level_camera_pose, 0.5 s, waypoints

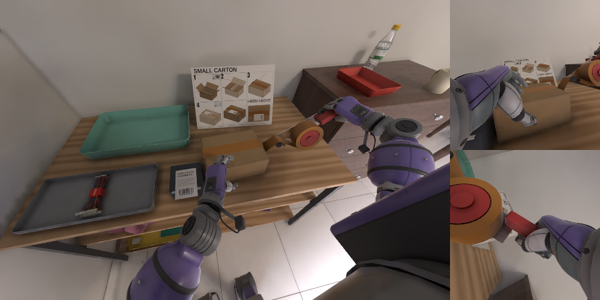R 407 358 506, -7 57 82, -70 -61 36, 0, tips 41 68 104, 19 40 84, 4 35 71, -9 32 68. L 24 434 268, 45 67 59, 23 55 -80, 66, tips 15 -3 125, 24 -91 125, 5 -78 125, -10 -40 66. Base. Head -22 50. Camera 566, 0 77 64, 100 0 0
R602589377493557582430439536000t500500500i500500500m500500500r500500500 L506609317545567559523555420066t500500500i500500500m500500500r500500500 B500500500 E500500

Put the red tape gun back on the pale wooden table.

R617607367500591542443466575000t497503499i500500499m500499498r500498498 L488604305504577564532559426072m502488501
